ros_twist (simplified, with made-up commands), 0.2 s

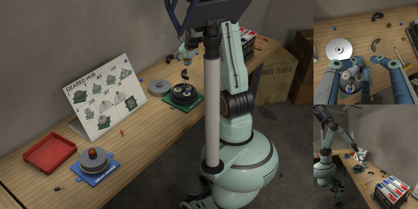R 471 -231 210, 48 -25 -84, -62 -77 -12, 28, tips 0 -22 146, 19 11 147, -19 11 147. Base. Camera -539 918 1133, 57 -53 -63, -69 -73 -1

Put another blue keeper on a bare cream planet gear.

twist: {linear: {x: 0.000, y: 0.000, z: 0.000}, angular: {x: 0.00, y: 0.00, z: 0.00}}
gripper: {position: 0.028}
thumb: {thumb_x: 0.000, thumb_y: 0.000, thumb_z: 0.000}
index: {index_x: 0.000, index_y: 0.000, index_z: 0.000}
middle: {middle_x: 0.000, middle_y: 0.000, middle_z: 0.000}
cmd_vel: {linear: {x: 0.052, y: -0.138}, angular: {z: -0.01}}
